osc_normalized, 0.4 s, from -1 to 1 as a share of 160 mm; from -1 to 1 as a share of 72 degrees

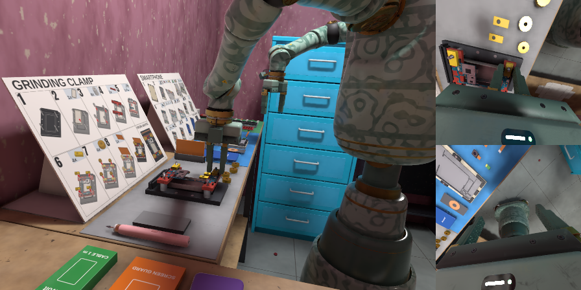R 446 -44 149, 0 0 -100, 0 -100 0, 110. L 268 453 57, 0 0 -100, -84 -54 0, 21. Base. Camera -208 950 310, 67 -70 -27, -71 -70 7

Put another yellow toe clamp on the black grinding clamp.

[0.000, 0.000, 0.000, 0.000, 0.000, 0.000, -1.00, 0.001, 0.000, 0.023, 0.001, -0.002, 0.007, 0.48, 0.000, 0.000, 0.000]
